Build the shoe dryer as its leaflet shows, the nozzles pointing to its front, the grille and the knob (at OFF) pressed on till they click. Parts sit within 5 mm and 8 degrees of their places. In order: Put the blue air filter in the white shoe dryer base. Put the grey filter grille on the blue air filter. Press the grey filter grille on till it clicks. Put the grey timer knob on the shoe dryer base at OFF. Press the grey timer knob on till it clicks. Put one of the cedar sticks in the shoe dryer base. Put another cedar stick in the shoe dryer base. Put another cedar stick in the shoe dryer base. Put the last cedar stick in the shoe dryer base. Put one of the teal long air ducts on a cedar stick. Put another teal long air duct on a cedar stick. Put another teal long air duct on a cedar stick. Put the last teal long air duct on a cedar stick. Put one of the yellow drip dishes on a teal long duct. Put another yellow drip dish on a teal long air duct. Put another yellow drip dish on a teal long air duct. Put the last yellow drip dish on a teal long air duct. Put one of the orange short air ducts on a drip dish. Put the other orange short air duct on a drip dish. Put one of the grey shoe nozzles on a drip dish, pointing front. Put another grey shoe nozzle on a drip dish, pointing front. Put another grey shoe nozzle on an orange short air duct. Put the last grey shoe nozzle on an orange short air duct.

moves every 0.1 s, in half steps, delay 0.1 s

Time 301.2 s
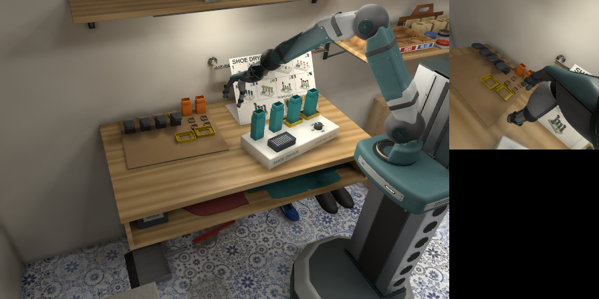C538 R502682564474595483444500583071t515504625i523590625m506590625e593586509

B568500500
B566500500
B563500500
B559500500
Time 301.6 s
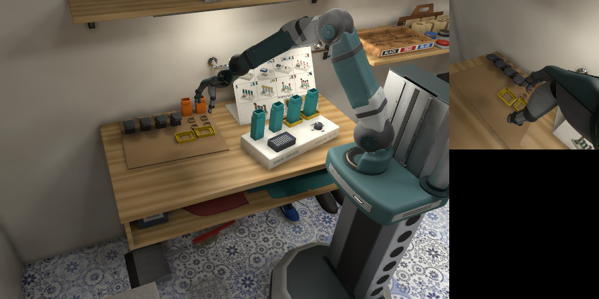C538 R475682554474595483444500583071t515504625i523590625m506590625e567586498

B555500500
B551500499
B546500499
B541500500
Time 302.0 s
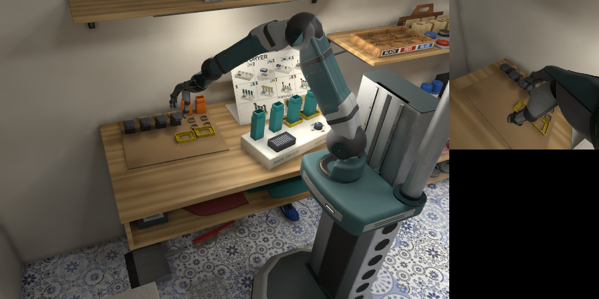C538 R456683546474595483444500583071t515504625i523590625m506590625e551586492

B535500500
B530500500
B524500500
B518500500
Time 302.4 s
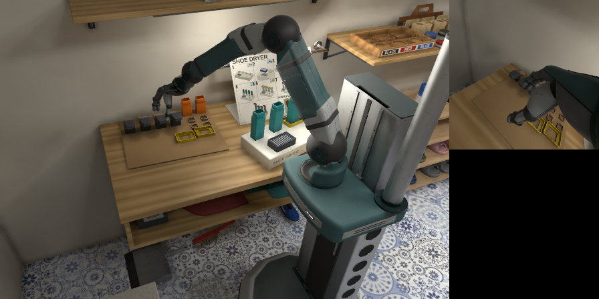C538 R440683540474595483444500583071t515504625i523590625m506590625e534586485

B512500500
B506500500
hold
hold
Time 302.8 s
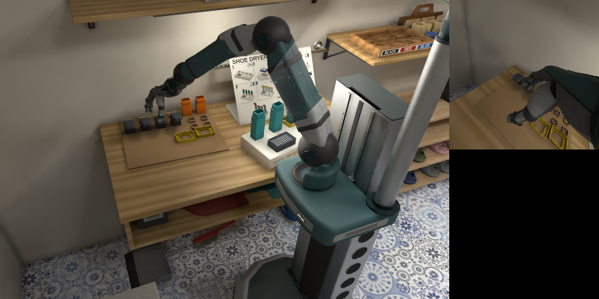C538 R436683538474595483444500583071t515504625i523590625m506590625e531586484

R518510501500502500500
R537522502500504500500
R560536504500508500500
R579548509500510500500
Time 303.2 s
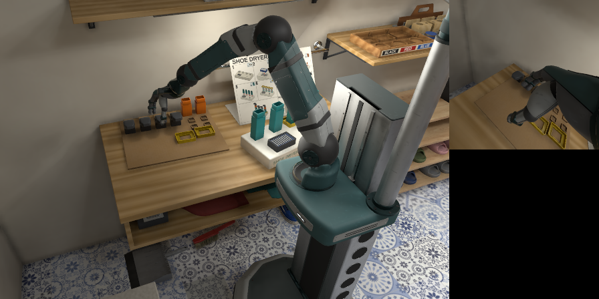C538 R440685539474595483445500584071t515504625i523590625m506590625e532586484

R584560518500512500500
R578568529500514498500
R567574545500514498500
R553578560500514498500
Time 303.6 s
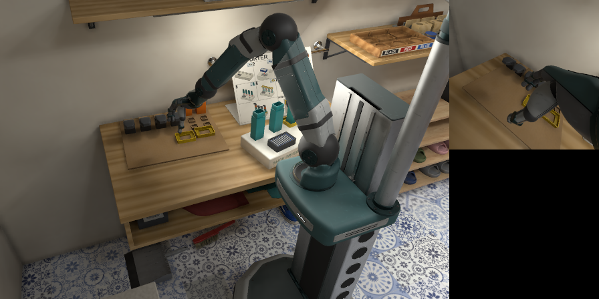C538 R458699543473595486454500589071t515504625i523590625m506590625e534586489

R537574575500514498500
R525570583500514500500
R513562587502512500500
R505552584502510500500
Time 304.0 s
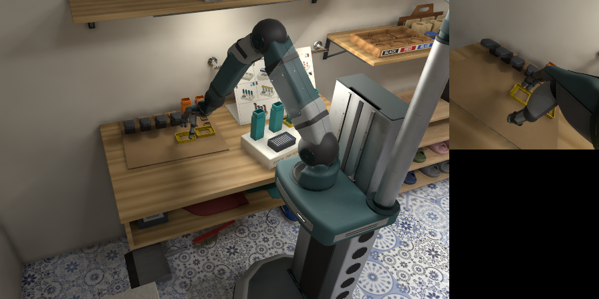C538 R465713557472595488462500593071t515504625i523590625m506590625e530594499

R500538567500508500500
R498524545500506500500
R500510524
hold
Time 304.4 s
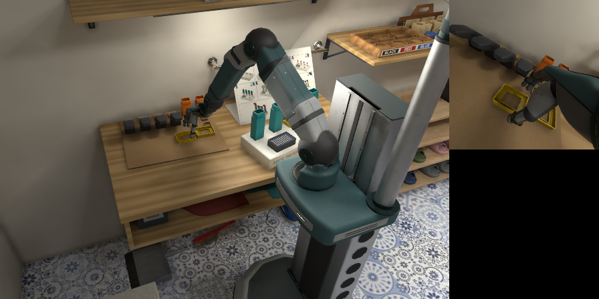C538 R464722571472595490468501595071t515504625i523590625m506590625e527604509

hold
hold
R498514500
R498530500
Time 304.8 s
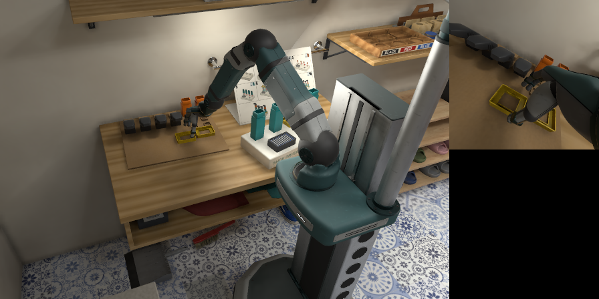C538 R465722572472595490468500595071t515504625i523590625m506590625e526604510

R498534500
R500528500
R500516500
R500506500
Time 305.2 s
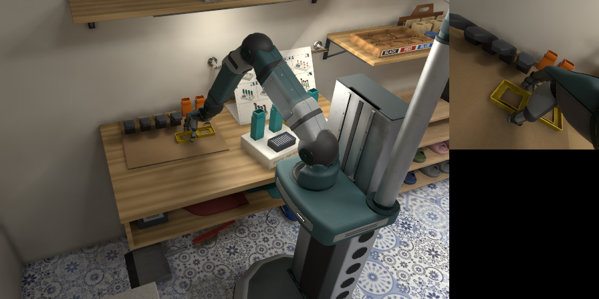C538 R464729572472595490468500595071t515504625i523590625m506590625e524608512

hold
Rt500505500i500494500m500494500
Rt500501500i500499500m500499500
Rt500505500i500497500m500497500
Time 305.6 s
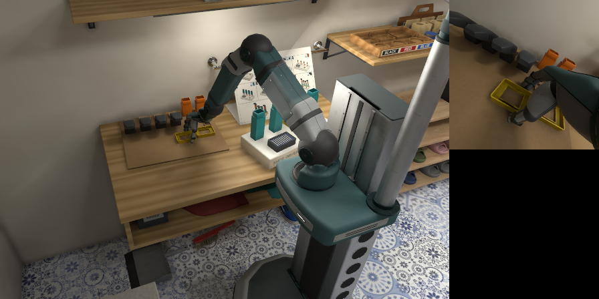C538 R464729572472595490468500595069t515505625i523588625m506589625e524608512

Ri500495500m500495500
Ri500495500m500495500
Rt500503500i500495500m500495500
Rt500504500i500496500m500496500
